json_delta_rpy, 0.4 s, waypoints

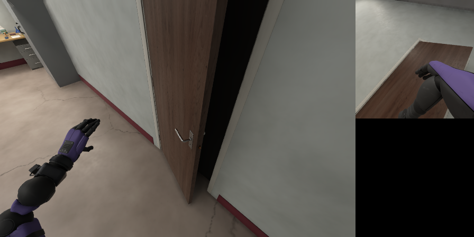R 301 584 1292, 70 42 -58, 50 30 81, 93, tips 15 -10 122, 21 103 119, 4 105 123, -13 105 119, -28 102 98. Base. Head 44 43. Camera 259 58 1746, 52 51 -68, 70 -71 0

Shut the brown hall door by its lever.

{"arm": {"position": {"x": 0.2, "y": 0.1, "z": 0.1}, "rotation": {"roll": 0.0, "pitch": 0.1, "yaw": 0.1}, "thumb": {"thumb_x": -0.1, "thumb_y": 0.1, "thumb_z": 0.0}, "index": {"index_x": 0.0, "index_y": -0.1, "index_z": 0.0}, "ring": {"ring_x": 0.0, "ring_y": -0.1, "ring_z": 0.0}}, "base": {"forward": 24.1, "left": 0.0, "turn_left": 0.0}}
